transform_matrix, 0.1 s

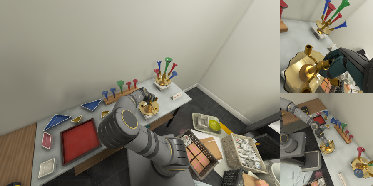R 444 -1 153, -1 0 -100, 46 -89 0, 24, tips 11 22 104, 20 59 105, 5 58 105. Camera 35 184 768, 63 -16 -76, -21 -98 3
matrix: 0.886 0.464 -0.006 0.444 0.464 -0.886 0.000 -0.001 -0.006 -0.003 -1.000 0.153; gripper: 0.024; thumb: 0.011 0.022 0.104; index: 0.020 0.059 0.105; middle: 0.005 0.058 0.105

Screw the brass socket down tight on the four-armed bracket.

matrix: 0.998 -0.059 0.001 0.445 -0.059 -0.998 -0.003 -0.001 0.001 0.003 -1.000 0.153; gripper: 0.009; thumb: 0.014 0.032 0.102; index: 0.019 0.052 0.104; middle: 0.005 0.053 0.104
